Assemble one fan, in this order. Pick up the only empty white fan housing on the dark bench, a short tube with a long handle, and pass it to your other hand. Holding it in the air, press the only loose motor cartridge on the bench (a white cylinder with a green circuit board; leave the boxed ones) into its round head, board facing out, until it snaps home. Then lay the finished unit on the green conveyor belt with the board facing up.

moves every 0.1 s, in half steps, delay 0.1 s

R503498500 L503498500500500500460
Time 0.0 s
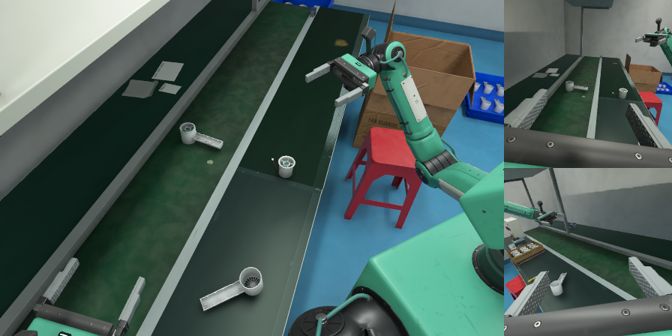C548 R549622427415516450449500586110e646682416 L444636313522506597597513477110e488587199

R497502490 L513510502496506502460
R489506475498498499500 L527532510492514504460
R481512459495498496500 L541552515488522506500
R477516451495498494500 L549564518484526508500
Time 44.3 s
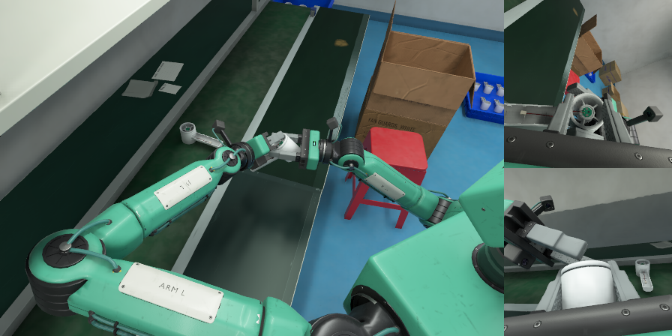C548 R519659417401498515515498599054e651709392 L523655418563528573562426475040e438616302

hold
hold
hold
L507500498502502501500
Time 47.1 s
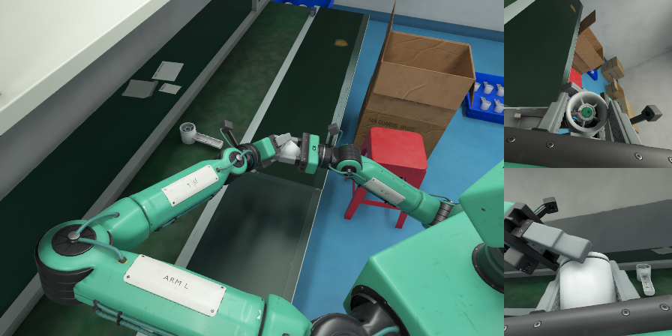C548 R519661417402491515516498599055e653710390 L527658419563529572565430471056e440616306

hold
hold
R500500500500500500490 L501494498501500498510
R500496500 L501494498501500498508
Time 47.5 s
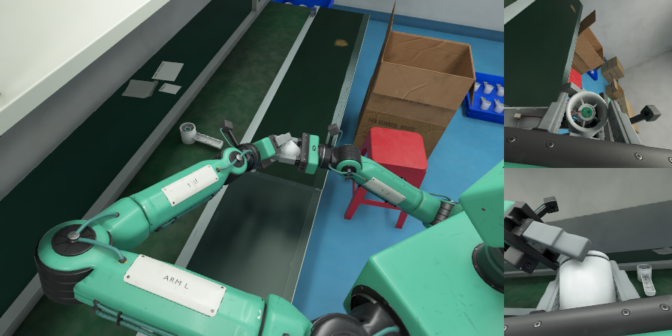C548 R519662417402491515515498599055e653710390 L527657419563529572565430470066e440616306

R503492500 L502500497500500500500
L501498498
L492492497
L484486495
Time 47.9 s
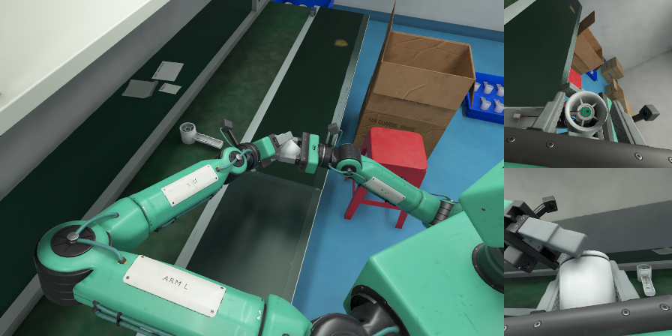C548 R519661417402491515515498599054e653710390 L527656419563529572565430470064e439616305

L482486494502502501500
L488488493
hold
L500496497
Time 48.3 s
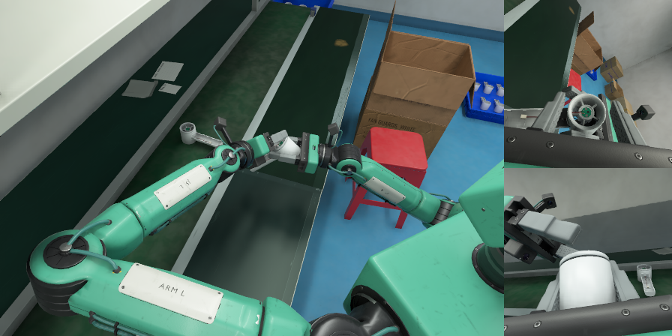C548 R519661417402491515515498599054e653710390 L523654418564528571565431469064e438617302

hold
hold
L504498498499500502477
hold
L503498500500500500500
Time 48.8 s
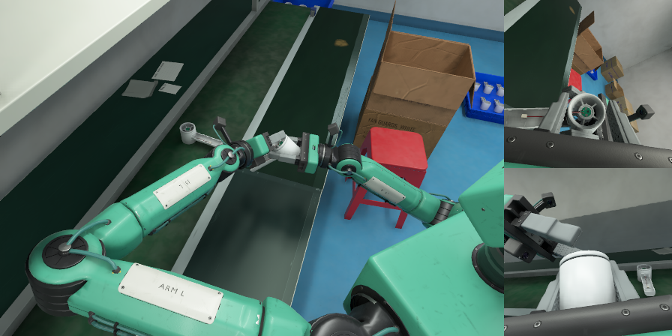C548 R519661417402491515515498599054e653710390 L523654418564529571566431470041e438616302

hold
L504502498
L512508497
L520512497
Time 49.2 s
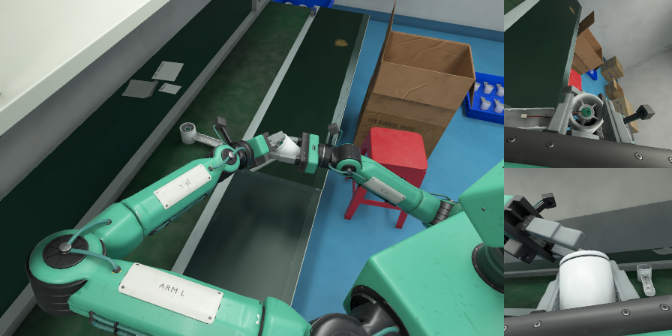C548 R519661417402491515515498599054e653710390 L524655418564529571565431470041e438617303

L521514498
L525520496
L529524494
R494488498 L533528492497502500500
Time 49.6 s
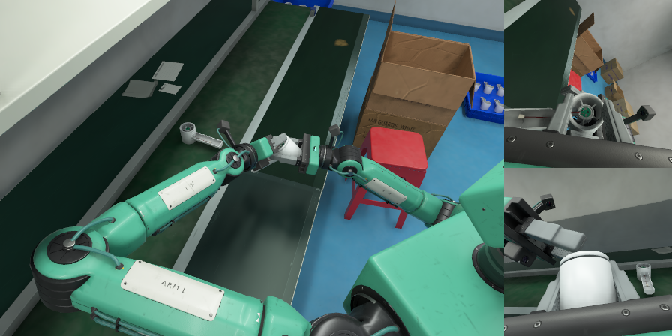C548 R520663417402491515515498599054e655710390 L526657418563527573565431470041e439617304

L536530492
L534530490
hold
hold
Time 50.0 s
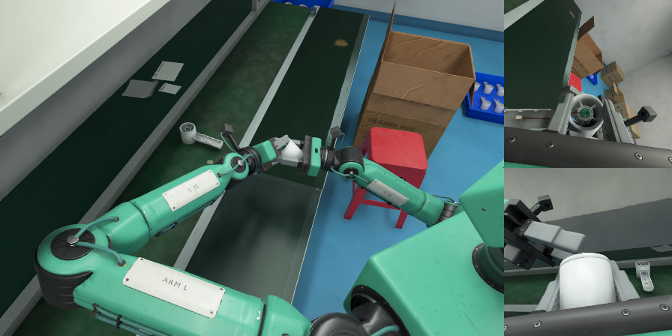C548 R521664417402491515516499599054e656711389 L527658418561526574566431470041e439618305

hold
L513508492
L496492495
L473470500
L456452500
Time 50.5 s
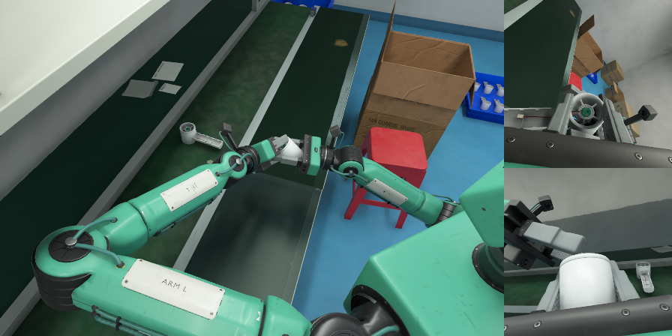C548 R519662417402491515515498599054e654710390 L525656418563528573566431470041e439617303

L443444476
R498498499 L449450445
R473504500 L453458426
R445510504500500497500 L456462421
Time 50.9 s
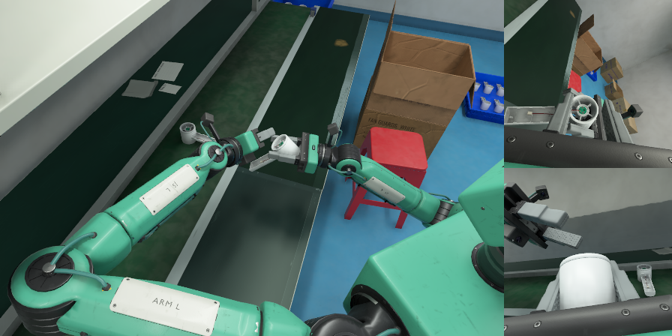C548 R518661417402491515515498599054e651710390 L514646411563529572565430470041e436615287

R420516508498502496500 L456466421
R407520509498502496500 L460468423
R401520509498500496500 L465470430
R402520512499500494500e413478511 L471474439
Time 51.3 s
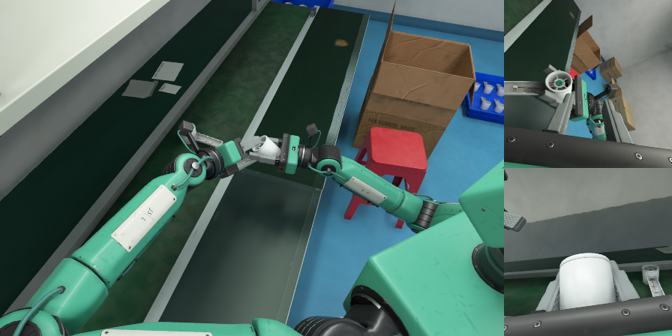C548 R500665419401493515515499599054e634709390 L504639395563529572565430470041e436617266

R402520512499502494500e414474509 L477478453
R402520512498502496500 L483482465
R400520511498502496500 L493488480
R400520511498502496500
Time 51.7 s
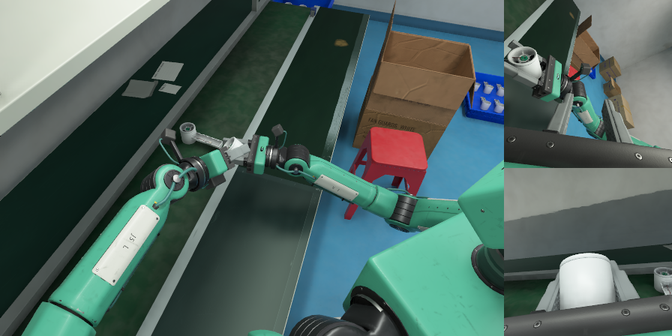C548 R478669422401496516516499599054e616703392 L499636386563529572565430470041e437620256

R401520509498500496500
R403520511499500494500
R403520511499502494500 L504498498
R404518509498502496500
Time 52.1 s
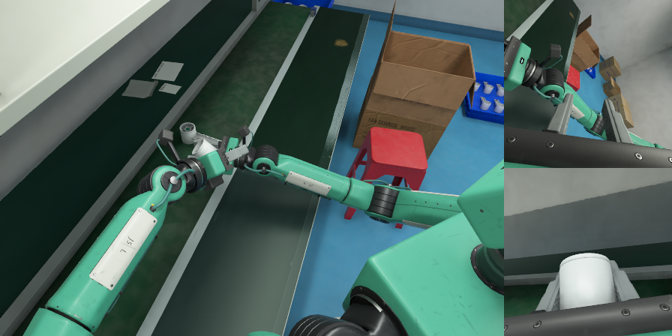C548 R456674424401500516516499599054e598691393 L499635386563529572565430470041e437620256

R415520507498500496500
R430520508498502496500
R447526511e432384507
R464534508500502497500e432408487
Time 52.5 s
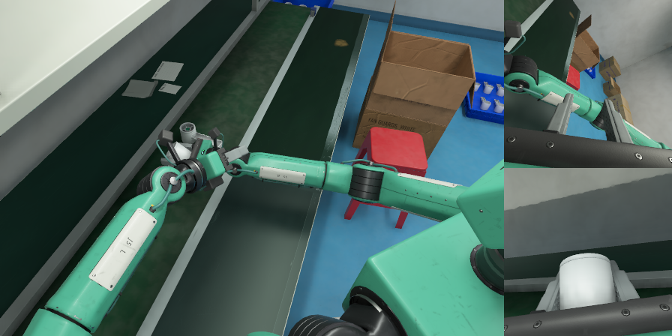C548 R438679425401502516516501599054e582668397 L499636385563529572565430470041e437620256

R490534507499500494500
R520532497498500486500
R540530492497500480500
R544530490496500482500
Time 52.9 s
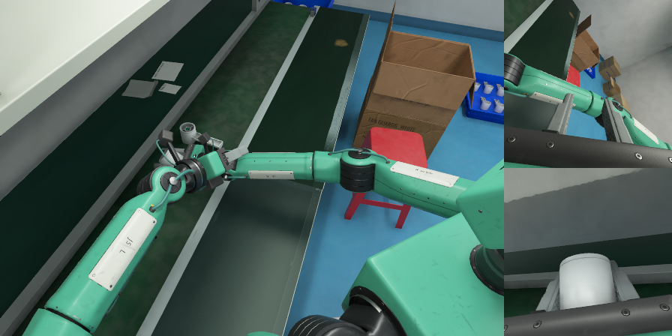C548 R437687426402509517517500599054e583668397 L499635385564529572565430470041e437620256

R536536492497500480500
R526542492497500480500
R519550494497500478500
R514560495495500476500
